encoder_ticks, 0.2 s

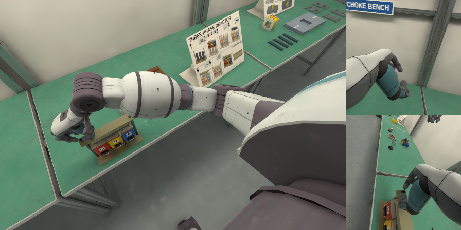R joints 54 29 -57 118 46 -74 9, 539 79 937, 0 0 -100, 50 86 0, 6, tips 25 39 134, 27 74 135, 9 56 87. L joints 100 83 -98 103 36 -14 99, 758 480 1145, 52 -52 -67, -84 -43 -32, 18, tips 24 -31 134, 25 -86 135, 8 -54 93. Torso joints 535. Base. Camera 128 -41 1500, 45 -32 -83, -58 -82 0
2657,2374,1403,3390,2572,1207,2147,6,25,39,134,27,74,135,9,56,87,3182,2991,937,3224,2458,1890,3175,18,24,-31,134,25,-86,135,8,-54,93,535,0,0,2048

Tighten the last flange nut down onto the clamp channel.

2657,2374,1402,3390,2571,1208,2147,2,13,43,134,38,71,135,9,56,86,3182,2990,937,3224,2458,1890,3176,18,24,-31,134,25,-86,135,8,-54,93,535,0,0,2048
